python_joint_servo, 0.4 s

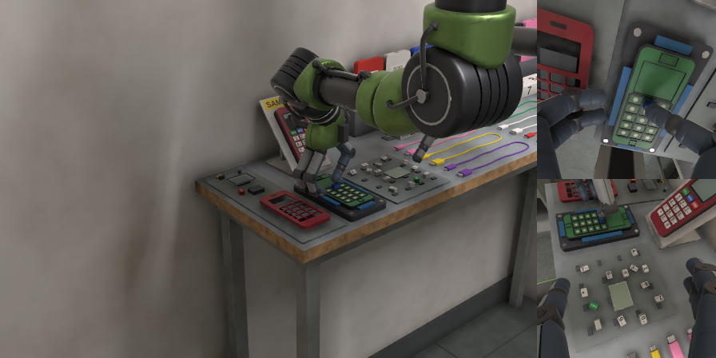R joints 3 -7 92 44 -110 -2, 414 -76 82, 31 65 -69, 95 -27 18, 126, tips 0 -75 146, 12 74 147, -12 74 147. L joints -8 -7 92 40 -75 100, 419 106 24, 0 0 -100, 17 -99 0, 38, tips 0 27 128, 12 -28 131, -12 -28 131. Torso joints 775. Base. Camera -349 811 534, 72 -54 -42, -61 -79 -3
right.servo_j([0.056, -0.121, 1.609, 0.761, -1.928, -0.029])
right.gripper.move(0.126)
right.move_thumb(0.000, -0.075, 0.146)
right.move_index(0.012, 0.074, 0.147)
right.move_middle(-0.012, 0.074, 0.147)
left.servo_j([-0.137, -0.125, 1.604, 0.691, -1.300, 1.744])
left.gripper.move(0.038)
left.move_thumb(0.000, 0.027, 0.128)
left.move_index(0.012, -0.028, 0.131)
left.move_middle(-0.012, -0.028, 0.131)
torso.move(0.775)
base.move(0.000, 0.000, 0.000)

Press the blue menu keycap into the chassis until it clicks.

right.servo_j([0.055, -0.118, 1.607, 0.762, -1.929, -0.027])
left.servo_j([-0.137, -0.119, 1.560, 0.693, -1.274, 1.723])
left.gripper.move(0.041)
left.move_thumb(0.000, 0.030, 0.130)
